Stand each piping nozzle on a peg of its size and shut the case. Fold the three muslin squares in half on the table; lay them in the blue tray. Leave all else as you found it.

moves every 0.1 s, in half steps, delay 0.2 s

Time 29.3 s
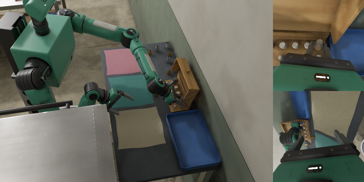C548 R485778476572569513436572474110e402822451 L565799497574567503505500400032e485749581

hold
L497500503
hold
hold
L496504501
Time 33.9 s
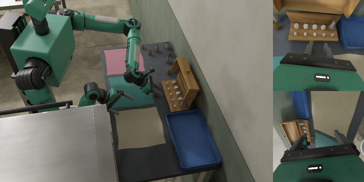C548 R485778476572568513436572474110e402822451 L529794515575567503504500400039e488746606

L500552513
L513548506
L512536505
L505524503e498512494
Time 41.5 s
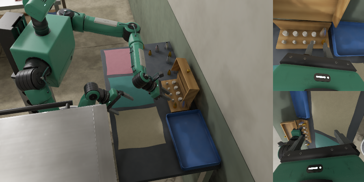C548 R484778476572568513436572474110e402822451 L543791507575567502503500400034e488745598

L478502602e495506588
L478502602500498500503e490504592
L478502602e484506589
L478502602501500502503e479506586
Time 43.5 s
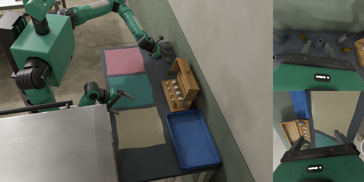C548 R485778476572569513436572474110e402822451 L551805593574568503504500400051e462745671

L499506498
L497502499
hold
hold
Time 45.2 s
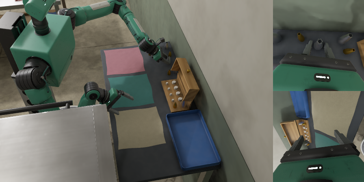C548 R485778476572569513436572474110e402822451 L553807593574567503504500400039e463747670

L497500499502500499496
hold
L497500499500500500496
hold
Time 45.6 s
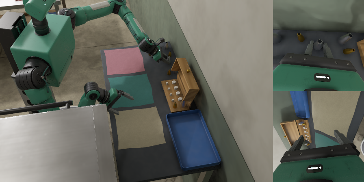C548 R485778476572569513436572474110e402822451 L553807592574567503504500400035e463747669

L496502499500500500496
hold
L497502499500500500496
hold
hold
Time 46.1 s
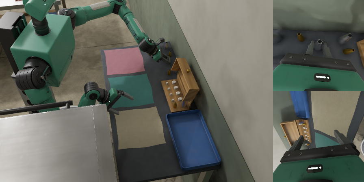C548 R484778476572569513436572474110e402822451 L553807592574567503504500400030e463747669

L496494499
L494486500
L489470499
L482458495
L470454480e515480487
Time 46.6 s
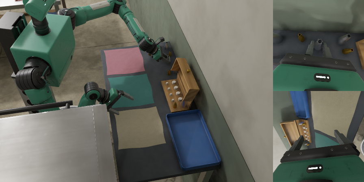C548 R485778476572569513436572474110e402822451 L552804592574567503504500400030e462746670

L457458463e520486479
L444472444e528500468
L438488430e536510455
L447494420e544514442
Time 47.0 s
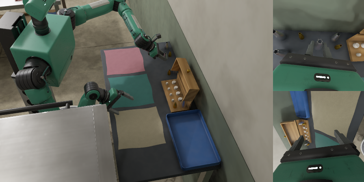C548 R484778476572569513436572474110e402822451 L543795585574567503504500400030e464742669

L462496414e551514429
L485500406e556514413
L509500403e555512404
L519500403e550508402
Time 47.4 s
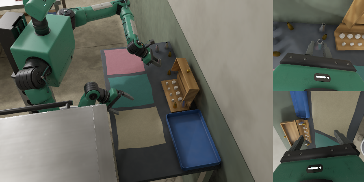C548 R485778476572569513436572474110e402822451 L536794564574567503504500400030e473744656

L523498407
L523498407
L523500407
L523500407e526510397
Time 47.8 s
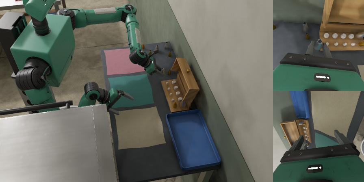C548 R485778476572569513436572474110e402822451 L541794546574567503504500400030e482746636

L521500407e521504397
L521498407e515506396
L523498409e509510396
L530500417e503512398
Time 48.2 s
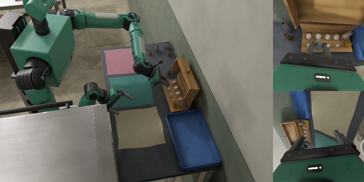C548 R485778476572569513436572474110e402822451 L547794522574568503504500400030e487746615

L538504429499502498500e499510406
L548506453
L554510478
L545518496499500498500
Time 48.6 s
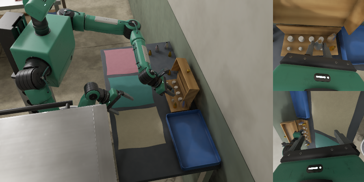C548 R484778476572569513436572474110e402822451 L557795508574568503504500400030e487746598

L532522502
L518518505
L510512505
hold
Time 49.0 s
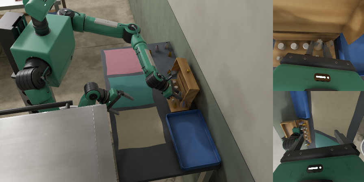C548 R485778476572569513436572474110e402822451 L563799508574567503504500400030e487749593

L499502503
hold
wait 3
L497500505
hold
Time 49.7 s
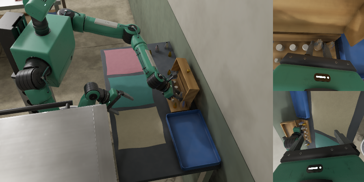C548 R484778476572568513436572474110e402822451 L564800508574567503504500400030e487749593

hold
hold
L497502503
L497506503
L497508503
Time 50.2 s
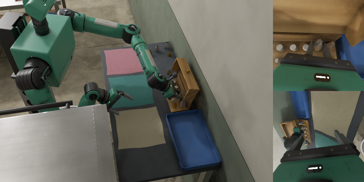C548 R484778476572568513436572474110e402822451 L564800508574567503504500400030e487749594

L496510501
L496510501
L497508503
L497508503
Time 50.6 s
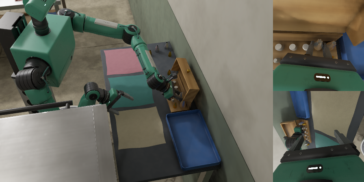C548 R484778476572568513436572474110e402822451 L564802508574567503504500400030e486751593

L497508503
L497508503
L497506503
hold
